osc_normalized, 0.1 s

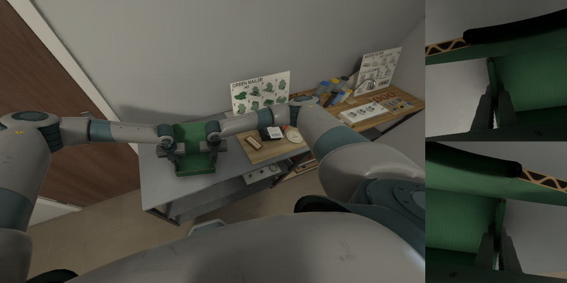R 486 -115 27, 0 0 -100, -13 -99 0, 9. L 513 83 29, 0 1 -100, -13 -99 -1, 9. Base. Head -14 54. Camera 121 -17 736, 56 -15 -81, -25 -97 0

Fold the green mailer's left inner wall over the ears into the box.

[0.000, 0.000, 0.000, 0.000, 0.000, 0.000, 0.94, 0.001, 0.000, 0.018, 0.000, 0.000, 0.000, 0.92, 0.000, 0.000, 0.000, 0.000, 0.000]
